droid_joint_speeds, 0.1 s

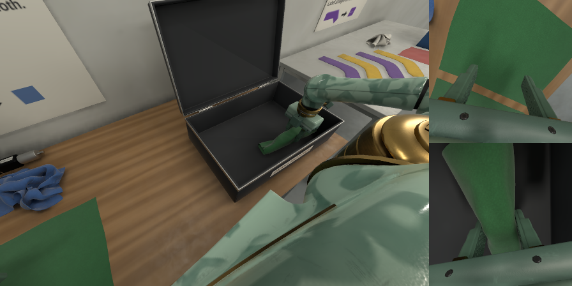R joints 101 110 -115 111 103 -80 -57, 270 -558 34, 1 0 -100, -99 13 -1, 41. L joints 89 60 -82 120 123 -112 15, 427 266 138, -2 -1 -100, -99 -16 2, 66. Torso joints 288. Base. Head -40 52. Camera 144 -48 517, 48 -40 -78, -64 -76 0

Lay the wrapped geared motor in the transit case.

[-0.01, 0.01, 0.01, 0.03, -0.01, -0.01, 0.03, 0.68, -0.01, 0.02, 0.01, 0.00, -0.01, 0.01, -0.03, 0.40, 0.000, 0.000, 0.000, 0.00, 0.00, 0.00]
